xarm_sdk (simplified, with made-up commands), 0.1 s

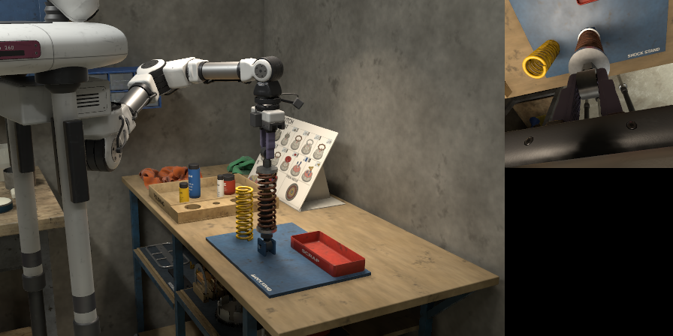R 663 -146 300, 1 0 -100, -25 -97 0, 21. Camera -361 -1325 675, 61 75 -26, 77 -64 0
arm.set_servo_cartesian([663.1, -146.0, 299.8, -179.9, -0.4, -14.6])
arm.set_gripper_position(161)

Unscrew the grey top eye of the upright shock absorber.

arm.set_servo_cartesian([662.2, -145.3, 299.8, -180.2, -0.7, 15.5])
arm.set_gripper_position(92)
